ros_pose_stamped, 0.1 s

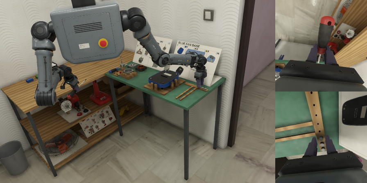R 250 -713 35, 0 0 -100, 58 -81 0, 30. L 312 222 143, 37 -11 -92, 67 72 19, 27. Base. Camera -1214 -107 933, 86 -7 -51, -14 -98 -11
right_pose: {position: {x: 0.2503, y: -0.7127, z: 0.0347}, orientation: {x: 0.952, y: 0.306, z: 0.002, w: 0.001}}
right_gripper: {position: 0.0303}
left_pose: {position: {x: 0.3123, y: 0.2224, z: 0.1435}, orientation: {x: 0.375, y: 0.906, z: 0.022, w: 0.196}}
left_gripper: {position: 0.0267}
base: {forward: 0.0000, left: 0.0000, turn_left: 0.000}

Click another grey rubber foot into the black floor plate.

right_pose: {position: {x: 0.2503, y: -0.7127, z: 0.0257}, orientation: {x: 0.952, y: 0.306, z: 0.002, w: 0.001}}
left_pose: {position: {x: 0.3121, y: 0.2224, z: 0.1437}, orientation: {x: 0.374, y: 0.906, z: 0.022, w: 0.196}}
left_gripper: {position: 0.0000}
base: {forward: -0.0001, left: -0.0001, turn_left: 0.000}
